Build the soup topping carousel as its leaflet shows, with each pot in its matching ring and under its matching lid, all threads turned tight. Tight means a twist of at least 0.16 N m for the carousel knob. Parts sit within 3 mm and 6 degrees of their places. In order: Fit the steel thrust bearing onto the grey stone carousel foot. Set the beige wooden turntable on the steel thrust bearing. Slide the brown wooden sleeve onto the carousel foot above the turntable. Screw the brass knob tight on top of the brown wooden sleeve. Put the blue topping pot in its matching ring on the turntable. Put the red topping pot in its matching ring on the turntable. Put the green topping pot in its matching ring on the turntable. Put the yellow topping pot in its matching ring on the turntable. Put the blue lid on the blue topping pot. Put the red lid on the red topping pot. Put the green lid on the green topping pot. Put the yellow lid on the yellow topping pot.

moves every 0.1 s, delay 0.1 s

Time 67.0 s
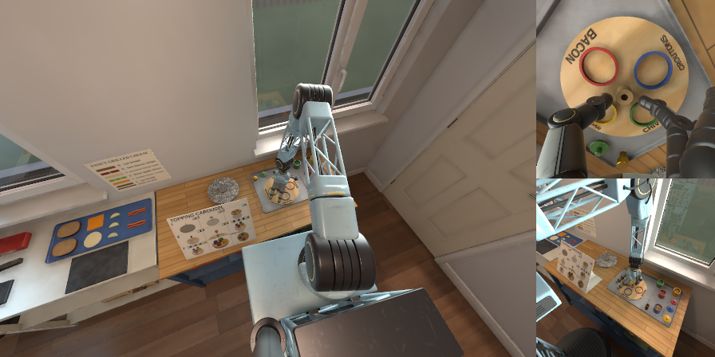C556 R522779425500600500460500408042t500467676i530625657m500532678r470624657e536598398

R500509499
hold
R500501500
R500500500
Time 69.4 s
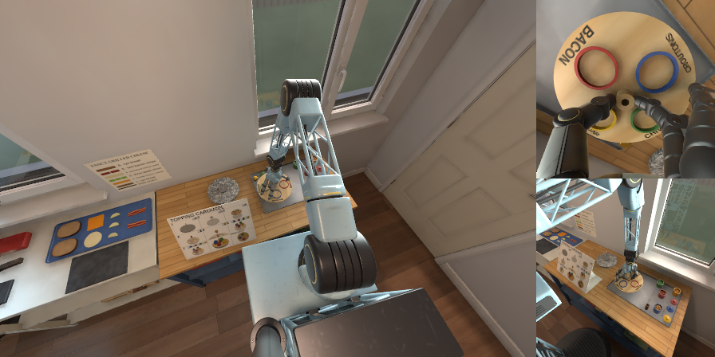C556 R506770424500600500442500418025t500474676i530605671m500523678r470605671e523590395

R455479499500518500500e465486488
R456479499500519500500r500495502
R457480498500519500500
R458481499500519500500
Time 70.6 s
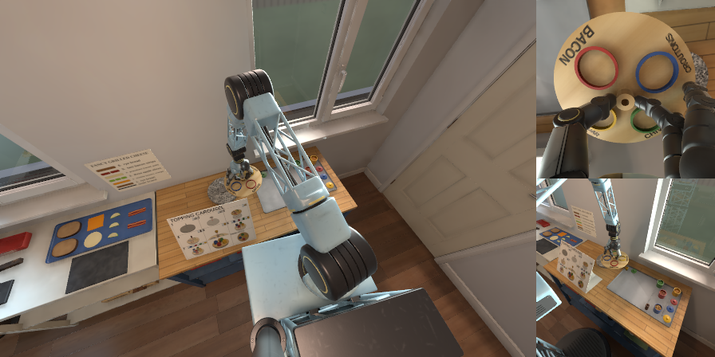C556 R452747423500600500401500487025t500474676i530600675m500523678r470596676e481576374

R456479499501519500500
R455480498501519500500e468498476
R453481498500517500500e469501476
R454485499500516500500
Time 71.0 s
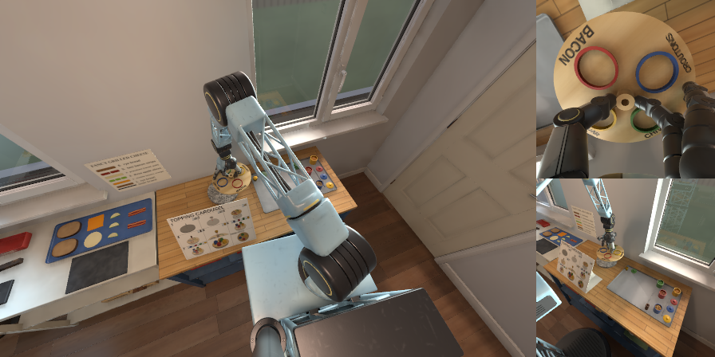C556 R434739422500600500401500514025t500474676i530600675m500523678r470596676e469575365

R458500499500515500500
R465516499500514501500
R479526499500511501500
R491524501501508500500
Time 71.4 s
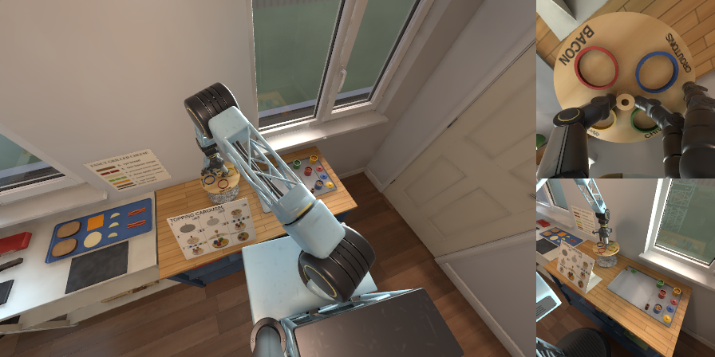C556 R419739421500600500405500532025t500474676i530600675m500523678r470596676e461580361

R499514500
hold
hold
R502498500500500501500
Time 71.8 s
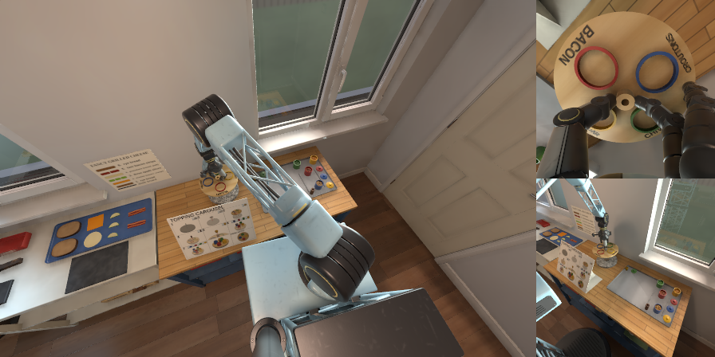C556 R417746421501600500408500539025t500474676i530600675m500523678r470596676e458587361

hold
hold
R501503499
R501506499
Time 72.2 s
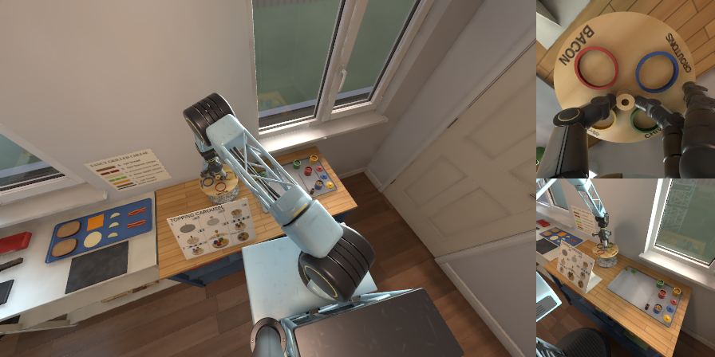C556 R417746421500600500408500539025t500474676i530600675m500523678r470596676e459587361

R501509499
R500509500500500501500
R501509500
R501509500
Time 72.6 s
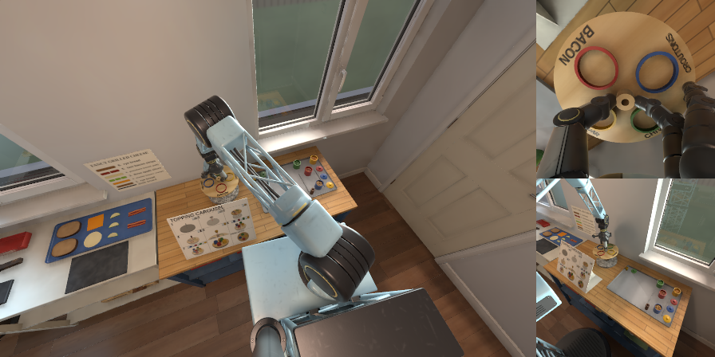C556 R418750421500600500408500539025t500474676i530600675m500523678r470596676e459589362

R500509500
R500509499
R500505500
hold
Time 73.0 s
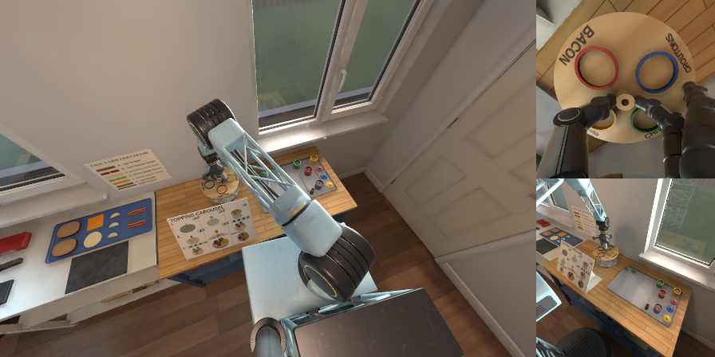C556 R418754421499600500408499539025t500474676i530600675m500523678r470596676e458593364

hold
hold
hold
R500507499
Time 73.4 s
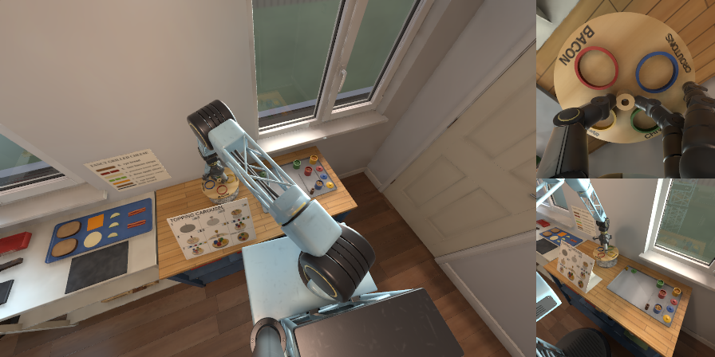C556 R418755421499600500408499539025t500474676i530600675m500523678r470596676e458593364

R500515499
R500521500
R500521500
R500520500
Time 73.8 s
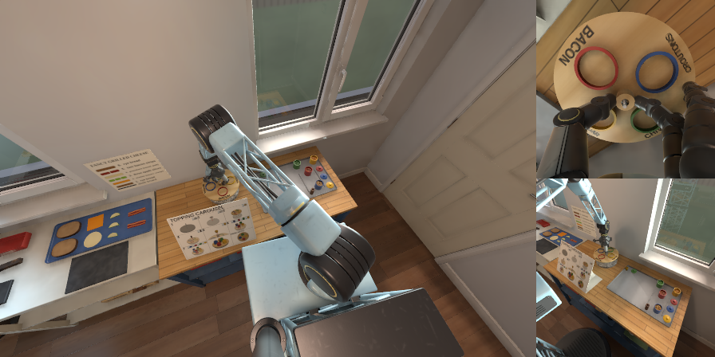C556 R418761421499600500408499539025t500474676i530600675m500523678r470596676e458597364

R500520500
R500520500
R500519500
R500514500
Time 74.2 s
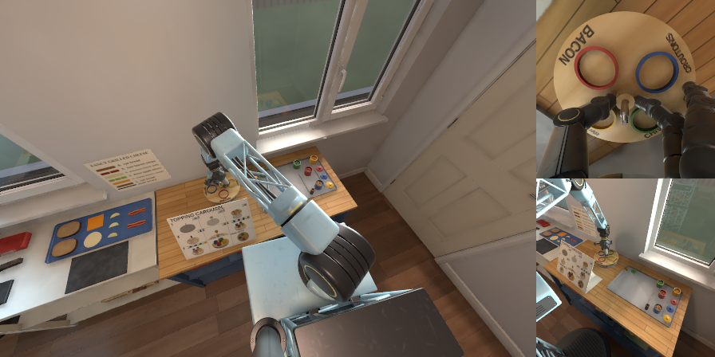C556 R418770421499600500408499539026t500474676i530600675m500523678r470596676e457605366

R500509500
R500505499
R500503499
R500501500
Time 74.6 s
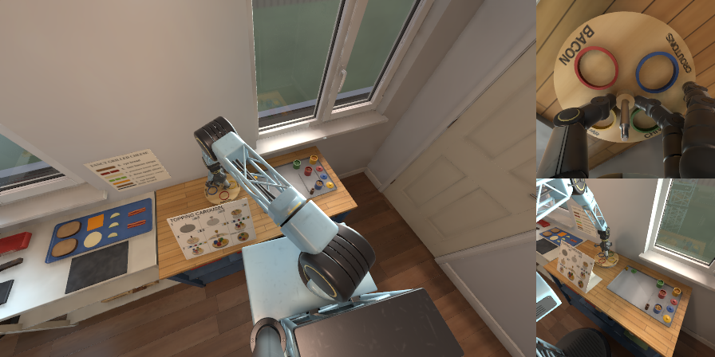C556 R418774421499600500408499539026t500474676i530600675m500523678r470596676e457610367

hold
hold
R500499500
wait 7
R500500500500499500500t500513495m500479492r500499501
R500501499500498500500t500504499m500494498r500499500
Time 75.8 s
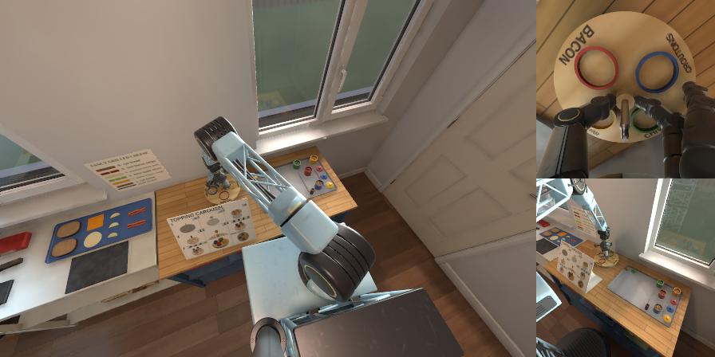C556 R418774421499600500408499539026t500474676i530600675m500523678r470596676e457610367

R500501499500499500500t500499500m500501500r500500499
R500499499500501500500r500501500
R500491500500502500500t500499500r500501500
R500480500t500499500m500500499
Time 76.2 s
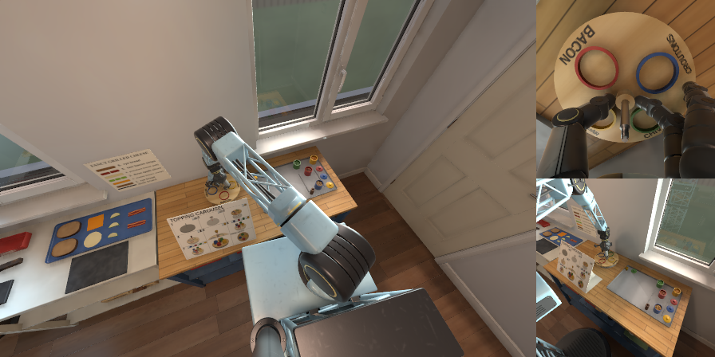C556 R418774421499600500408499539030t500472676i530600675m500525678r470596675e457610367

R501465500t500497500m500503500
R503456500t500496500i500505497m500505500r500505497
R514454500t500497500i500514491r500516491
R527460499499501499500i500515491r500517490
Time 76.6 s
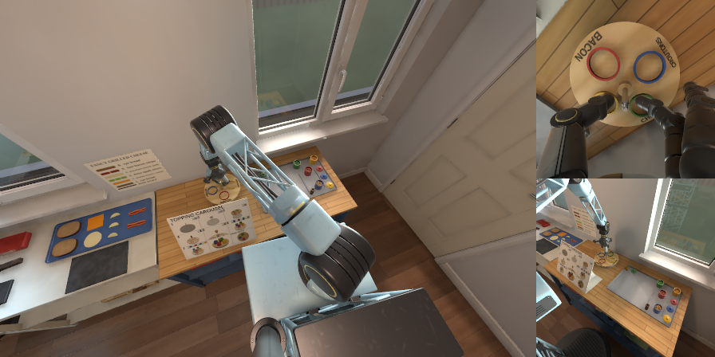C556 R418760421499600501408498539035t500469676i530602674m500528678r470598674e458598365

R542476499i500515490r500516490
R551492498i500512490r500513491
R556503498499501500500i500508493m500501500r500511492
R556505498i500506494r500507494
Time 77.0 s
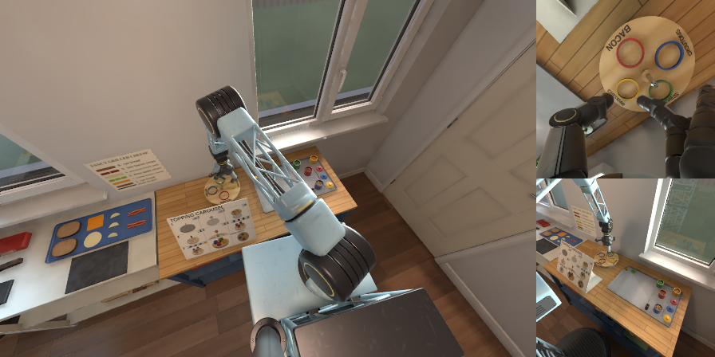C556 R435751421499600500408499540038t500468676i530619662m500529678r470619662e466584367

R556506499499502499500
R556507498r500501499
R555506498500502499500r500505496
R556506498i500501500r500505496
